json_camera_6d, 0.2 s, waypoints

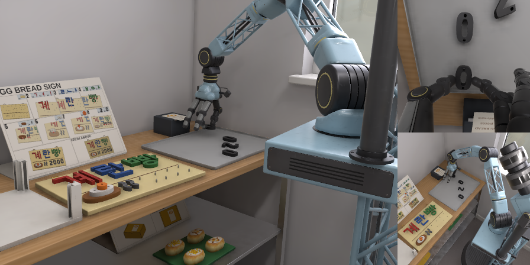R 41 -41 1875, -4 97 26, -65 17 -74, 33, tips 0 -30 176, 30 113 166, 0 27 178, -30 112 167. Camera 490, 3 -97 -25
{"arm": {"position": [0.041, -0.041, 1.875], "rotation": [0.759, 0.194, -0.621, -0.650, 0.172, -0.740], "gripper": 0.033, "thumb": [0.000, -0.030, 0.176], "index": [0.030, 0.113, 0.166], "middle": [0.000, 0.027, 0.178], "ring": [-0.030, 0.112, 0.167]}}

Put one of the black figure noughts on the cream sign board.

{"arm": {"position": [0.017, -0.038, 1.770], "rotation": [0.765, 0.187, -0.616, -0.643, 0.179, -0.744], "gripper": 0.018, "thumb": [0.000, -0.027, 0.176], "index": [0.030, 0.108, 0.169], "middle": [0.000, 0.021, 0.176], "ring": [-0.030, 0.108, 0.169]}}
